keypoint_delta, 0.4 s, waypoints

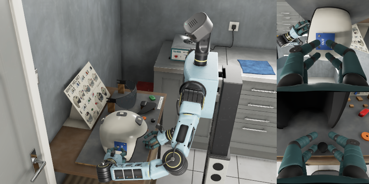R 59 1146 1335, -84 50 19, 22 0 98, 23, tips 19 -19 131, 19 20 131, -19 20 131, -19 -21 132. L -89 1031 1117, 21 34 92, -98 0 22, 11, tips 19 14 131, 19 -14 131, -19 -14 131, -19 14 131. Base. Camera 1189, 0 52 85, 100 -1 0

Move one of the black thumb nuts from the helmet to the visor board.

R500500500505500523495500477t500521490i500466482m500465480r500536481 L500500500496500501504500499t500500499i500500500m500500501r500501500 B500500500
